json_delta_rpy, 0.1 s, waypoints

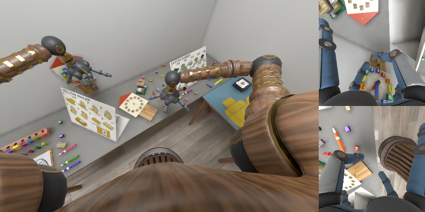R 483 -148 159, 0 0 -100, -87 50 0, 71, tips 0 -45 179, 146 0 158, 0 45 179, -146 0 157. L 715 372 286, 18 -3 -98, -98 -3 -18, 28, tips 0 24 179, 140 0 163, 0 -24 179, -145 0 159. Base. Camera 102 -11 857, 48 -9 -87, -18 -98 0

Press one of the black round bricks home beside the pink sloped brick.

{"right": {"position": {"x": 0.1, "y": -0.4, "z": -0.5}, "rotation": {"roll": 0.5, "pitch": -0.1, "yaw": 0.1}, "thumb": {"thumb_x": 0.0, "thumb_y": 0.2, "thumb_z": 0.1}, "index": {"index_x": -0.4, "index_y": 0.0, "index_z": 0.9}, "middle": {"middle_x": 0.0, "middle_y": -0.5, "middle_z": 0.2}, "ring": {"ring_x": 0.3, "ring_y": 0.0, "ring_z": 0.1}}, "left": {"position": {"x": -9.0, "y": 26.3, "z": 8.8}, "rotation": {"roll": 0.1, "pitch": 0.9, "yaw": 2.5}, "grip": 0.15, "thumb": {"thumb_x": 0.0, "thumb_y": -0.1, "thumb_z": 0.0}, "index": {"index_x": 5.6, "index_y": 0.0, "index_z": -5.6}, "middle": {"middle_x": 0.0, "middle_y": -0.5, "middle_z": 0.8}, "ring": {"ring_x": -0.9, "ring_y": 0.0, "ring_z": -1.4}}, "base": {"forward": 0.1, "left": -0.3, "turn_left": 0.0}}
